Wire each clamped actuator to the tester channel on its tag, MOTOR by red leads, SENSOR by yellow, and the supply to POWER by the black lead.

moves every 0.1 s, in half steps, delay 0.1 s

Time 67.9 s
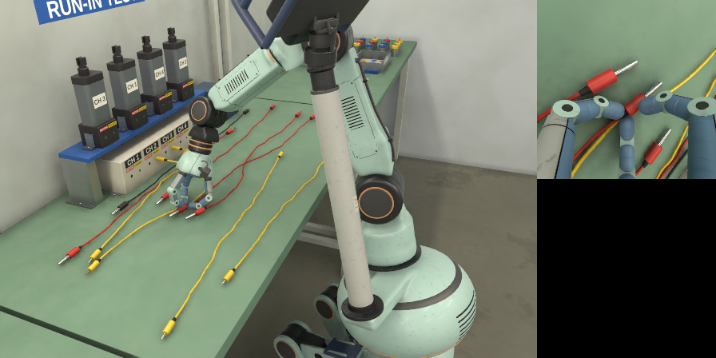C528 R442652501473590467404478518015t500489632i522512631m491507633e530548505

Rt500501499i498499500m502497498
Rt500503498i495498499m504496496
R501500498
R501490498
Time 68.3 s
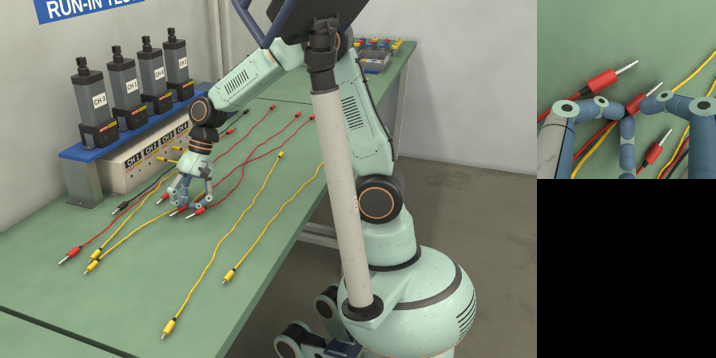C528 R442652501474591467404478518015t500489632i522512631m492506633e530548505

R501476498
R501466498t500502499i499499500
R500460500i500500501m503497498
R500458500t500501500i501501501
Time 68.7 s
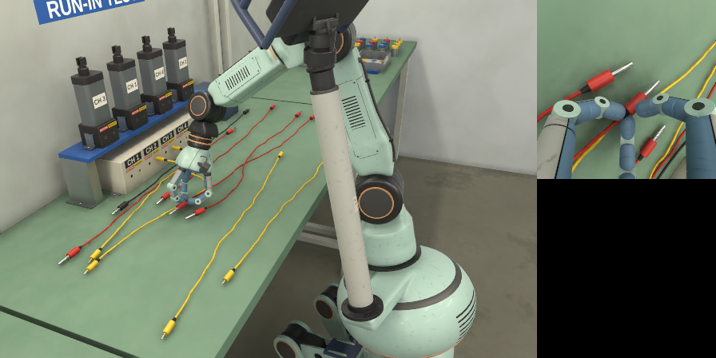C528 R442647500474591467404479518011t500490632i517510630m492506632e533547504

R500472500
hold
Rt500502499
hold
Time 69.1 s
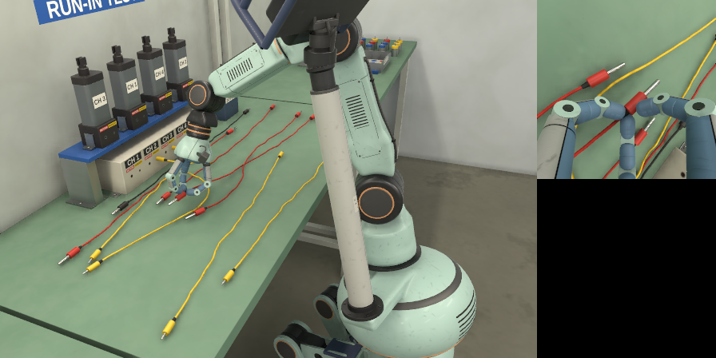C528 R442642501474591467404479518012t500489632i518511631m493506632e535546504

R499496502t500503499i499499500m503497498
R499474504t500503498i498498499m504496497
R501454511500506500500
R501462532501526498500t500504498i497498499m505496496
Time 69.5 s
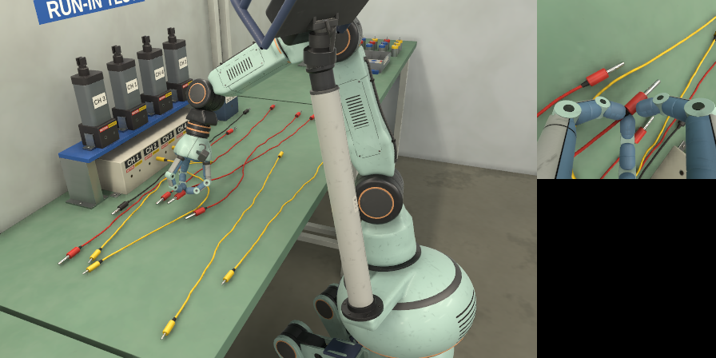C528 R442638501474591467404479518010t500490632i517510631m493506633e537545503

R501482552502548494500m505495496
R502494563502558494500i499500500m504496497
R503498568499562496500
R502500570499560498500m504495497
